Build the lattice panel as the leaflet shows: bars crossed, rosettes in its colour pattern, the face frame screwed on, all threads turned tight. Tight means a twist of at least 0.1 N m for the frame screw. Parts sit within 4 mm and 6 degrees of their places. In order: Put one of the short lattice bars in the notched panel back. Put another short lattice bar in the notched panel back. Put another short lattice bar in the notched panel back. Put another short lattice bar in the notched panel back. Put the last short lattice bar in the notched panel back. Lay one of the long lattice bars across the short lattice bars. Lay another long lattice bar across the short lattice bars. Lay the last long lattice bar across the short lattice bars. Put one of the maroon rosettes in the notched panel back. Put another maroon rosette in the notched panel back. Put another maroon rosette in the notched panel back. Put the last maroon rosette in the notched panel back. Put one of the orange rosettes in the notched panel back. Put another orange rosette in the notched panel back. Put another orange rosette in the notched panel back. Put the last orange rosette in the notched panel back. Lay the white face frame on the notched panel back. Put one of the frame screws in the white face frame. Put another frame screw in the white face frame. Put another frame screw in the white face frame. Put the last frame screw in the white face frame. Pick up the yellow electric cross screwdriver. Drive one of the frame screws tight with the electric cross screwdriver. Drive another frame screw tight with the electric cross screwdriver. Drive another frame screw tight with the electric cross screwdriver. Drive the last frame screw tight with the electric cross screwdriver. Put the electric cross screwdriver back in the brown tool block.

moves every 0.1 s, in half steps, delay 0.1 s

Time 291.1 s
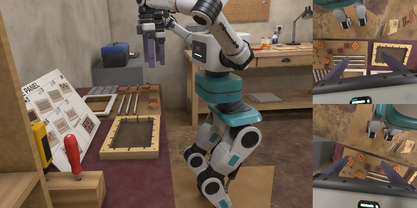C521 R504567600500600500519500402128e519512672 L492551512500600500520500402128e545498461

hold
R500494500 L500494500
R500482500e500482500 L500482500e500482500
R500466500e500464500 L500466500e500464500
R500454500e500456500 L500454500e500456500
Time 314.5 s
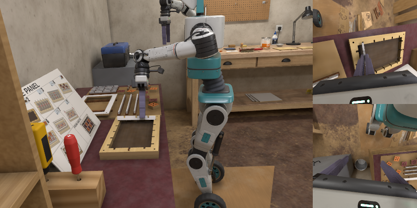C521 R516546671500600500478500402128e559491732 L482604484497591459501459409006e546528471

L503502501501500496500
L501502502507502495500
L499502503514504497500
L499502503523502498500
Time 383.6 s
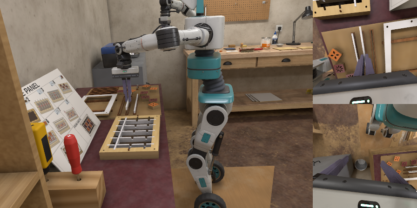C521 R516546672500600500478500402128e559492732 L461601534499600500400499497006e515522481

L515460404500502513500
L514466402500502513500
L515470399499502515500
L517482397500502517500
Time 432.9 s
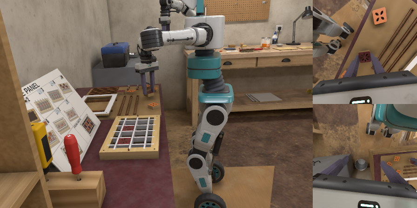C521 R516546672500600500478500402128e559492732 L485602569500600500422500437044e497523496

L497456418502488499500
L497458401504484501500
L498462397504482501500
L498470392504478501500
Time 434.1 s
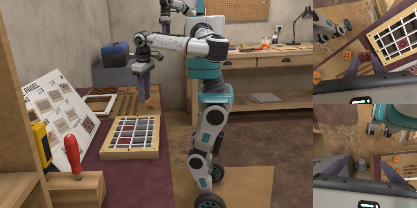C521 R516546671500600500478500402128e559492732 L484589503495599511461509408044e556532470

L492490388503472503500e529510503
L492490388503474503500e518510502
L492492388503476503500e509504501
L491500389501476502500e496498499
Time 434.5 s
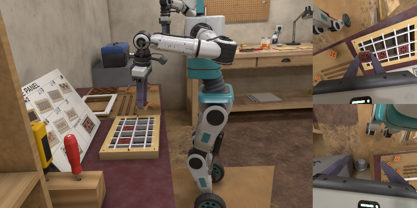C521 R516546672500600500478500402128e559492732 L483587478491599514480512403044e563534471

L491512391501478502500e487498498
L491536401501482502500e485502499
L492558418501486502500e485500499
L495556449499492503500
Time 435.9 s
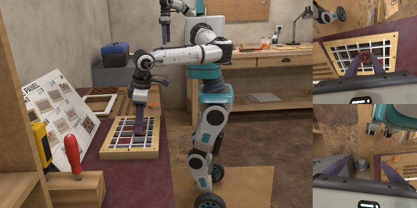C521 R516546672500600500478500402128e559492732 L481601451486598514497513401044e560534471

L503508497
L505506496
L503506497
L502508499497500499500
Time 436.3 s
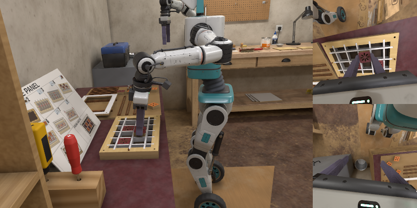C521 R516546672500600500478500402128e559492732 L482602450487598514497514401044e560534471

L498508501491500493500
L498508501485500486500
L497506503484500484500
L497508503487500488500
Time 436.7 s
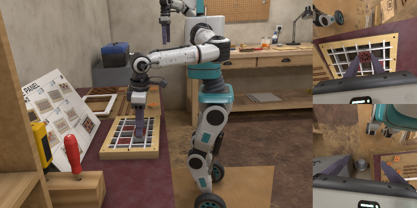C521 R516546672500600500478500402128e559492732 L482604450495600505498505400044e557532470

L498508501490500491500
L500508500494500494500
hold
hold
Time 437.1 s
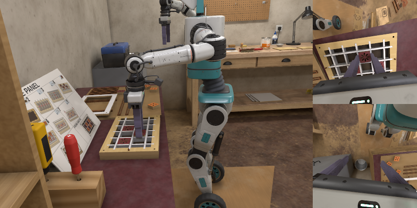C521 R516546672500600500478500402128e559492732 L482606451500600500498500400044e554531470

hold
L498500501500500500510
L498500501500500500509
hold
hold
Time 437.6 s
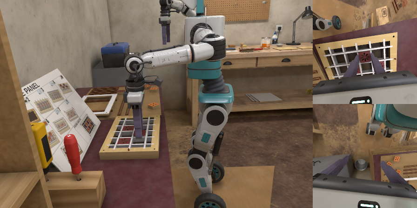C521 R516546672500600500478500402128e559492732 L481606451500600500498500400053e554531470

L499494504
L495486517
L491476539
L485466567
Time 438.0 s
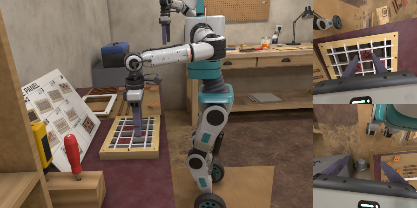C521 R516546671500600500478500402128e559492732 L480603455500600500498500400053e554531470

L477462586500500500508
L474462596e479500501
L476464600e473500501
L475466602
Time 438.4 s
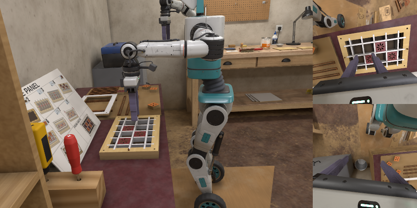C521 R516546672500600500478500402128e559492732 L476596472500600499498499400057e552531470

L475472602
L475478602
L473482605
L473486605
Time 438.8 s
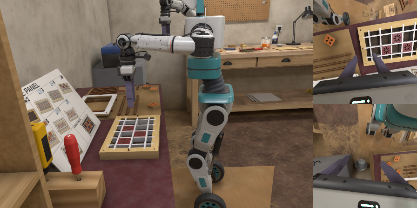C521 R516546671500600500478500402128e559492732 L470590494500600500498500400061e543528471

L473492605
L473498605
L471502605e428480530
L471504605e425476535
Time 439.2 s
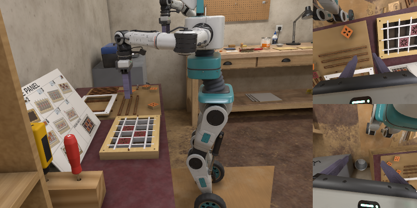C521 R516546672500600500478500402128e559492732 L464588517500600500498500400061e528525475

L471502604
L471500604
L470498606502498499500
L469496604
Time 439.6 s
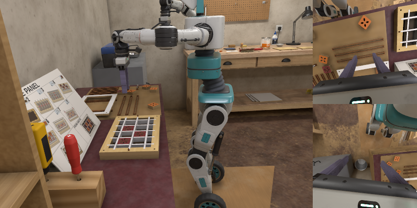C521 R516546672500600500478500402128e559492732 L457589540500600500499500400061e511520484

L469492604e432482566
L471490604e438480571
L471490604e441484578
L469494604e446488583
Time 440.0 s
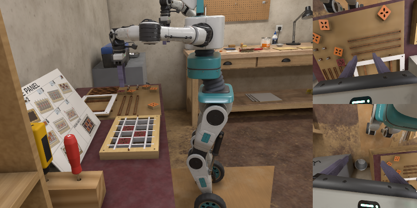C521 R516546672500600500478500402128e559492732 L451587563500600500499500400061e495516499

L469500604
L470510602
L474526596
L479550584
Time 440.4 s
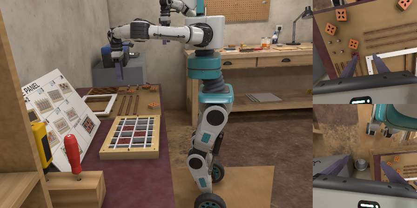C521 R516546672500600500478500402128e559492732 L443589588501600500499500400061e481516524

L483560561
L492552532
L498534511
hold
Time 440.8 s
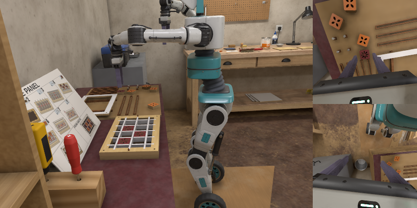C521 R516546672500600500478500402128e559492732 L441599597501600500499500400061e479521532

hold
hold
L497516499
L496532499e498506507
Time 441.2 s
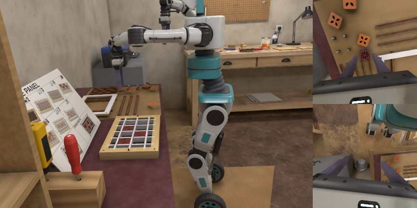C521 R516546672500600500478500402128e559492732 L441600597500600500499500400061e479522532

L497538499e498508507
L498530501e499514503
L500520500
L500506500
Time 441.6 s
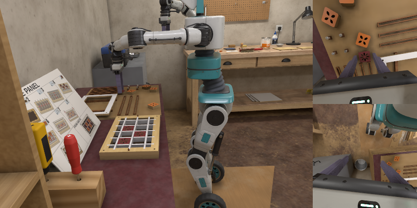C521 R516546671500600500478500402128e559491732 L441608597500600500499500400061e478525533

hold
L500498500500500500460
L500500500500500500460
L500500500500500500460
hold
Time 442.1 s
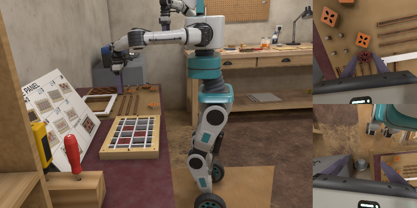C521 R516546672500600500478500402128e559492732 L441608596500600500499500400061e478525533

hold
L500500500500500500460
L500498500500500500490
L500488500500500500490
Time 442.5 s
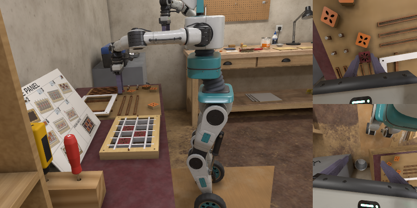C521 R516546672500600500478500402128e559492732 L441608596500600500499500400044e478525533

L500476500500500500490
L503468490
L508466476
L516460450
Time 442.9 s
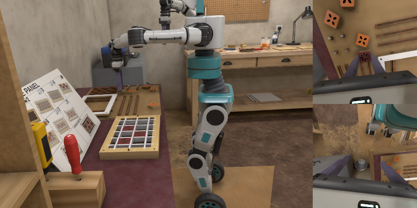C521 R516546672500600500478500402128e559492732 L441602594500600500499500400044e479522530

L525456426501500502500
L530456411503500501500e537472406
L533460406503500501500
L534466403503500501500
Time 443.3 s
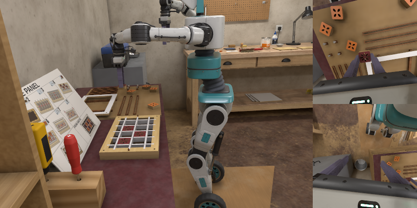C521 R516546671500600500478500402128e559492732 L448592576498600502499502400044e487517510

L535472401503500501500
L534480399503500501500
L536488396503500503500
L534496397503500503500
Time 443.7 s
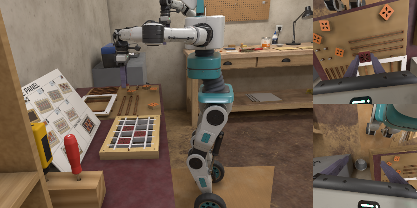C521 R516546671500600500478500402128e559492732 L454588557496600505499505400044e498518495

L534502397503500503500
L534504397503500503500
L534502397503500503500
L534498397503500503500
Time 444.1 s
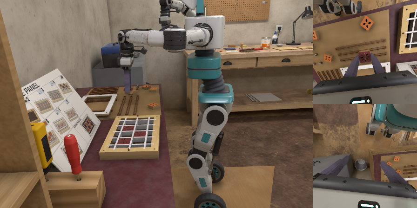C521 R516546672500600500478500402128e559492732 L462588535492599508499508400044e519523479

L534496397503500503500
L534494397503500503500
L534494397501500504500e590526485
L534494397501500504500e584532492
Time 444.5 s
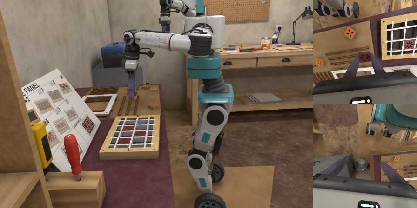C521 R516546671500600500478500402128e559492732 L470587512489599511498511401044e541527471

L534498397503500503500
L534506397
L532518400501500502500
L528540412
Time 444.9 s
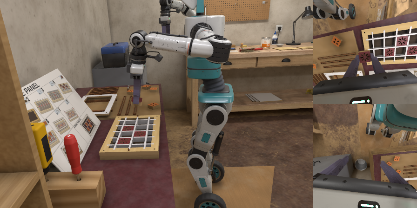C521 R516546671500600500478500402128e559492732 L477587490487598514498514401044e558533471

L523558428
L516556454500500500500e520510503
L508542480
L501520496
